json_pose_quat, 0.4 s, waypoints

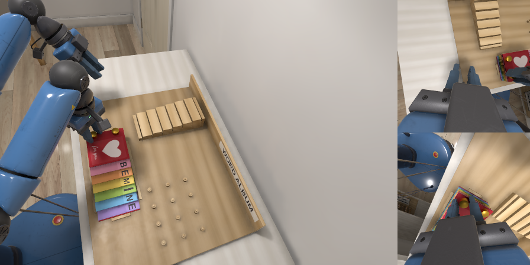R 364 159 73, 0 1 -100, 75 67 0, 28. L 414 342 144, 54 -20 -82, -34 -94 0, 24. Base. Camera 444 -284 692, 30 49 -82, 93 -34 14
{"right": {"position": [0.364, 0.159, 0.073], "rotation": [0.001, -0.409, -0.913, -0.002], "gripper": 0.028}, "left": {"position": [0.414, 0.342, 0.144], "rotation": [0.052, 0.940, -0.167, 0.294], "gripper": 0.024}, "base": [0.000, 0.000, 0.000]}

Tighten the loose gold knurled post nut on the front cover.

{"right": {"position": [0.364, 0.159, 0.072], "rotation": [-0.002, 0.056, -0.998, -0.002]}, "left": {"rotation": [0.050, 0.940, -0.166, 0.293]}}
